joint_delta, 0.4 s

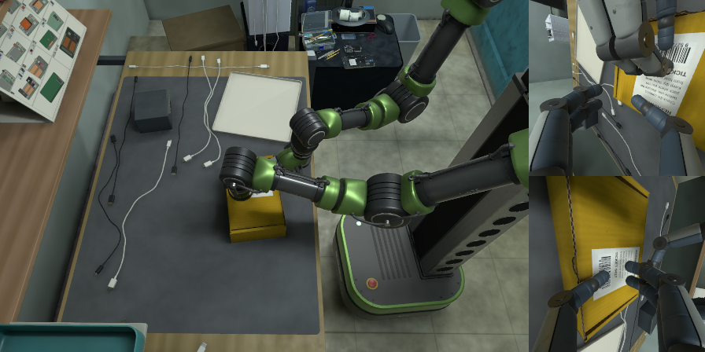R joints -25 7 104 -1 -104 12, 572 -22 895, 71 16 -68, 67 15 73, 22, tips 0 -19 145, 12 19 147, -12 19 146. L joints -15 33 72 8 -103 -73, 640 -42 933, 1 -74 -67, -1 67 -74, 40, tips 0 29 146, 12 -28 147, -12 -27 147. Torso joints 637. Base. Camera 611 546 1890, -3 -51 -86, -100 8 -1

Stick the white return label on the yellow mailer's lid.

R499496493501503502529t500471503i500500500m500500500 L492494453500549461501t500501500i500500500m500500500 B500500500
